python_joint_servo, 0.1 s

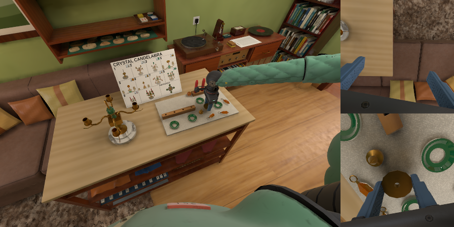R joints 90 58 -116 109 -101 67 -33, 689 -380 44, 0 0 -100, 100 -3 0, 48. L joints 21 109 -9 109 113 -95 16, 539 597 556, 0 0 -100, 0 100 0, 110. Torso joints 749. Base. Head -9 50. Camera 136 -69 707, 63 -8 -78, -16 -99 -4
right.servo_j([1.567, 1.007, -2.031, 1.910, -1.768, 1.167, -0.584])
right.gripper.move(0.048)
left.servo_j([0.365, 1.908, -0.152, 1.910, 1.981, -1.660, 0.276])
left.gripper.move(0.110)
torso.move(0.749)
base.move(0.000, 0.000, 0.000)
head.move(-0.163, 0.875)

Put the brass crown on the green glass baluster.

right.servo_j([1.596, 0.996, -2.006, 1.951, -1.749, 1.213, -0.558])
right.gripper.move(0.038)
left.servo_j([0.379, 1.909, -0.166, 1.908, 1.980, -1.661, 0.274])
